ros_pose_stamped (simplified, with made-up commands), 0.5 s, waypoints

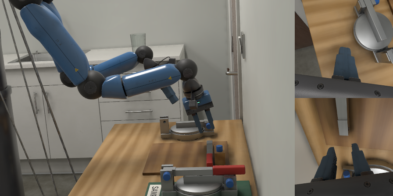R 640 -226 76, 28 12 -95, -96 10 -27, 32. L 571 61 112, 46 -35 -82, -62 -79 0, 0. Base. Camera 324 -1852 584, 7 97 -23, 99 -9 -7
right_pose: {position: {x: 0.6398, y: -0.2259, z: 0.0758}, orientation: {x: -0.669, y: 0.728, z: -0.052, w: 0.143}}
right_gripper: {position: 0.0323}
left_pose: {position: {x: 0.5711, y: 0.0615, z: 0.1122}, orientation: {x: 0.901, y: -0.310, z: 0.287, w: 0.097}}
left_gripper: {position: 0.0000}
base: {forward: 0.0000, left: 0.0000, turn_left: 0.000}

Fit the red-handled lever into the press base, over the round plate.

right_pose: {position: {x: 0.6319, y: -0.2960, z: 0.0794}, orientation: {x: -0.644, y: 0.759, z: -0.089, w: -0.031}}
left_pose: {position: {x: 0.5716, y: 0.0614, z: 0.1115}, orientation: {x: 0.901, y: -0.311, z: 0.285, w: 0.097}}
